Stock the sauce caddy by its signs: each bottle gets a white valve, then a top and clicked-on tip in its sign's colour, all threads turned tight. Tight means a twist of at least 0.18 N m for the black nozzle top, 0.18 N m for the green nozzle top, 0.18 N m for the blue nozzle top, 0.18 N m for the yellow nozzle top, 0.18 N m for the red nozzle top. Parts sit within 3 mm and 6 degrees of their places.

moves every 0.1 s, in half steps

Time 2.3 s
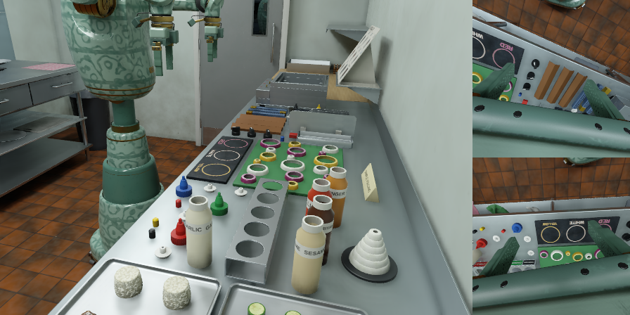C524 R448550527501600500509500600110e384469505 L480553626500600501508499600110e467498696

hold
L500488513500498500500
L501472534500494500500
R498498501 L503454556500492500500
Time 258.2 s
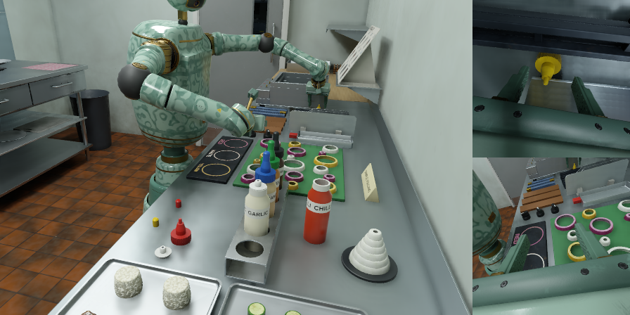C524 R519590530526531592596500473072e437549482 L610617690514593535407500538068e541542699

L516542511499488498500
L510540510
L504534509
L502520506500500500500
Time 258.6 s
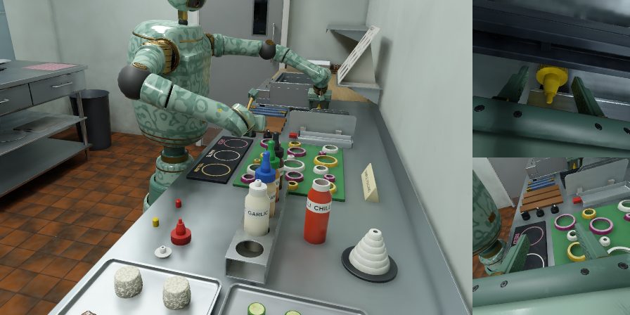C524 R519590530526531592596500473072e437549482 L613626693512593535405500533068e542550694

hold
hold
L498498501500500500469
hold
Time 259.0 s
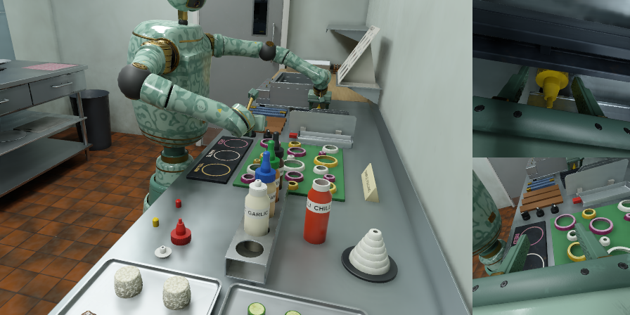C524 R519590530526531592596500473072e437549482 L613627693512593535405500533068e542550694

hold
hold
hold
hold
R498482501 L495478496
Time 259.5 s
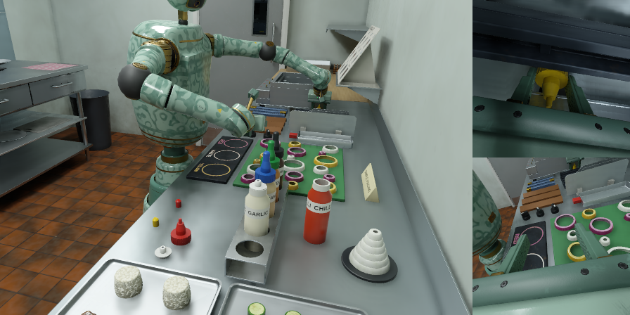C524 R519590530526531592596500473072e437549482 L613627693512593535405500533046e542550694

R500464500 L490454493
R497448500 L480434490
R497440500 L472424486e490438533
R498446501 L464414482500500500500
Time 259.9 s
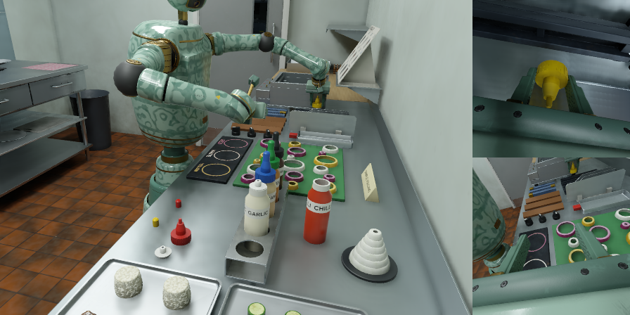C524 R519579530526531592596500473072e434547482 L608612690513593535406501533046e540541700

R500460500 L457408477
R500478500 L453406471
L449410463
L449416456
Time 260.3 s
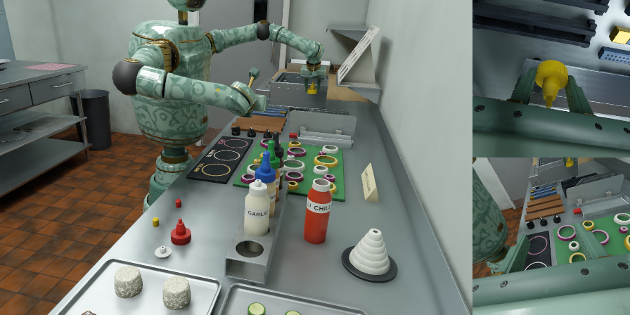C524 R519575530526531592596500473072e433546482 L598594683513593535406501533046e536527706

L448420452
L447420450
L445418449
L445418449
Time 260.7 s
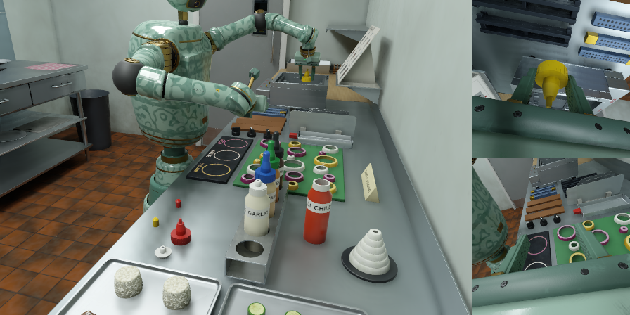C524 R519575530526531592596500473072e434546482 L588577673513593535406501533046e533516706

L450422450
L458438462
L467454470
L482474483
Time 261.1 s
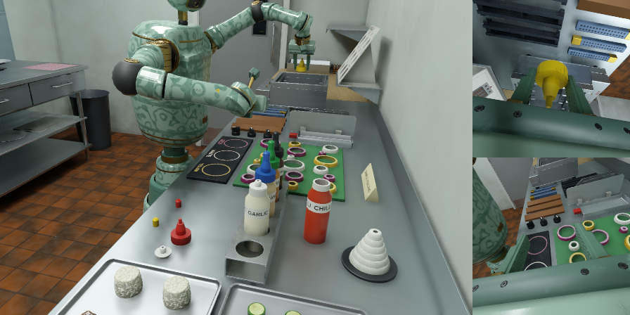C524 R519575530526531592596500473072e434546482 L580565665513593535406500533046e529506702

hold
hold
hold
hold
B500498500
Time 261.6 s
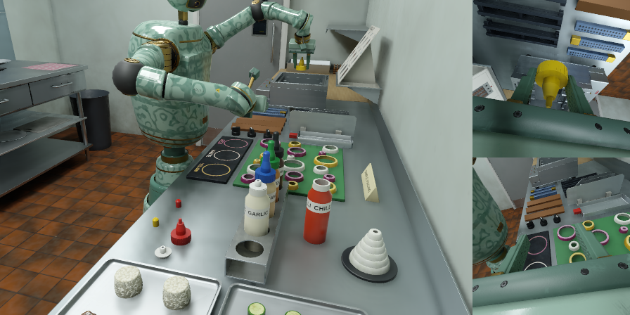C524 R519575530526531592596500473072e434546482 L580565665512593535406500533046e529505702

B500495500
B500490500
B500486500
B499483500
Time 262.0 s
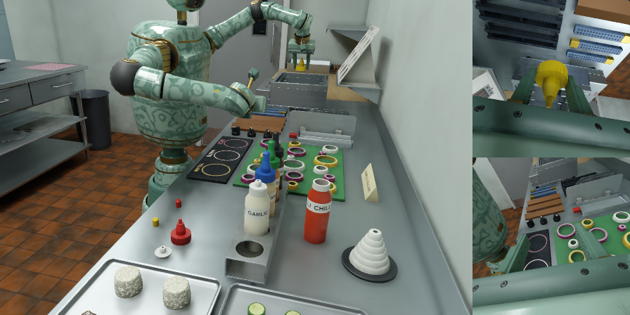C524 R518575527526531592596500473072e433546478 L579565661512593535406500533046e528505698

B499479500
R498498501 B499475500
B499471500
B499468500
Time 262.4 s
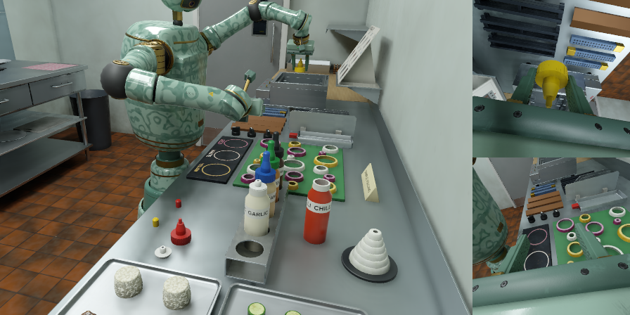C524 R515575517526531592596500473072e429546469 L576565652512593535406500533046e525505688

B499465500
B499461500
B499458500
B499456500
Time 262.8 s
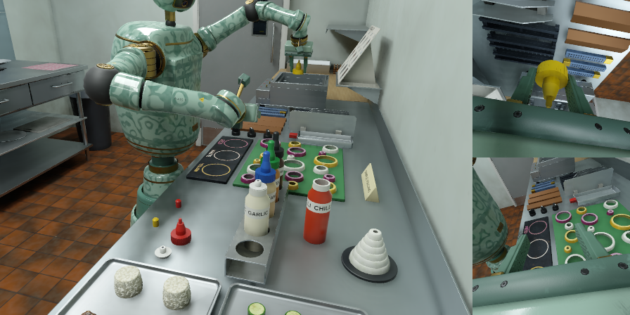C524 R510575502526531592596500473072e425546453 L571565636512593535406500533046e520505673

B499453500
B498450500
B498448500
B498447500
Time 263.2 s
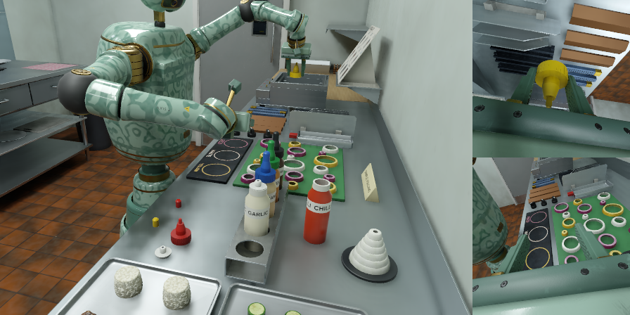C524 R504575482526531592596500473072e419546433 L565565616512593535406500533046e514505653

B499445500
B499443500
B499442500
B498441500
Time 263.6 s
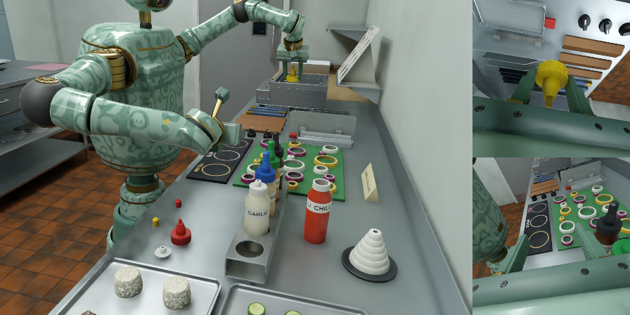C524 R498575459526531592596500473072e412546410 L558565593512593535406500533046e507505630

B498440500
B498439501
B498440501
B498439500
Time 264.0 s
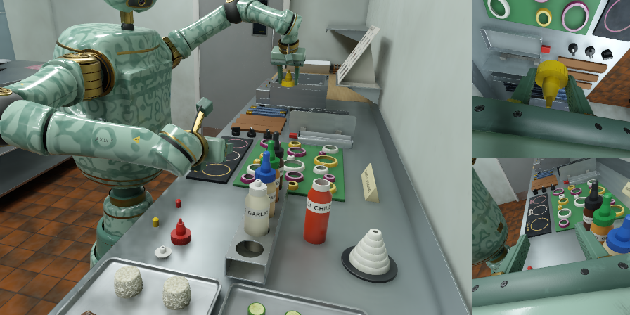C524 R490575434526531592596500473072e405546386 L551565569512593535405500533046e500505606

B498440500
B498441500
B499442500
B499443500
